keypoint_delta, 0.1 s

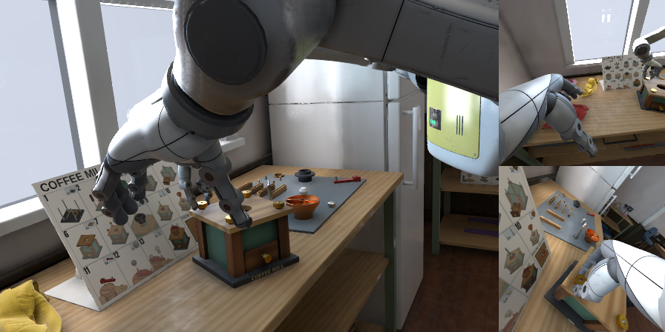R -143 314 1020, 0 100 0, 68 0 73, 10, tips 15 32 134, 17 69 136, 7 47 79, -11 43 71. L -75 131 425, 8 86 51, 94 10 -32, 104, tips 9 10 133, 25 -112 135, 6 -113 135, -11 -113 131. Base. Camera 473, -2 23 97, 100 8 0

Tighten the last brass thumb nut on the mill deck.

R501500499503499510493499491t501513497i502485495m500500497r500500498 L500500500500500500500500500 B500500500
